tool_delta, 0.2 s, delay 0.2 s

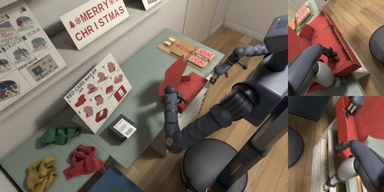R 521 1107 991, 9 99 5, -92 11 -37, 96, tips 15 -12 123, 24 106 124, 7 107 125, -10 40 66, -21 39 60. L 208 1152 810, -9 99 -9, -63 -13 -77, 50, tips 15 -12 125, 24 -77 125, 6 -78 125, -10 -40 66, -21 -39 60. Base. Camera 2033, 0 79 61, 100 0 0

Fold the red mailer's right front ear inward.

R499552515499501497500t500500500i500500500m500501500r500500499l500500500 L501501512497500500499t501495500i500493501m500497501r500500500l500500500 B500500500
